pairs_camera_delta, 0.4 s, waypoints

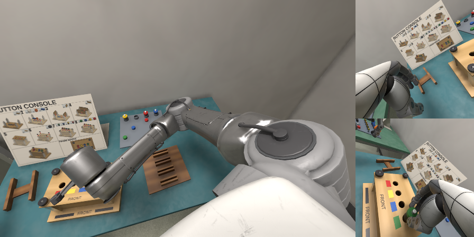R -323 212 553, 0 68 73, -78 -46 43, 20, tips 15 30 134, 26 66 136, 6 66 136, -11 47 60. L -631 299 434, 0 68 73, 39 67 -63, 44, tips 14 -20 134, 25 -80 135, 6 -81 135, -10 -43 71. Base. Head -38 47. Camera 1515, 0 -68 -73

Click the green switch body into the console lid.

R: position x=+3 y=+5 z=+6 rotation rx=-0.1 ry=-0.1 rz=+0.0 grip=-14 thumb thumb_x=+2 thumb_y=+25 thumb_z=-8 index index_x=-2 index_y=-13 index_z=-4 middle middle_x=-1 middle_y=-12 middle_z=-5 ring ring_x=+0 ring_y=-1 ring_z=+0 | L: position x=+0 y=+0 z=+0 thumb thumb_x=+0 thumb_y=+0 thumb_z=+0 index index_x=+1 index_y=-1 index_z=+0 middle middle_x=+0 middle_y=+0 middle_z=+0 ring ring_x=+0 ring_y=+0 ring_z=+0 | base forward=+0 left=+0 turn_left=+0.0 | head pan=+0.1 tilt=+0.0
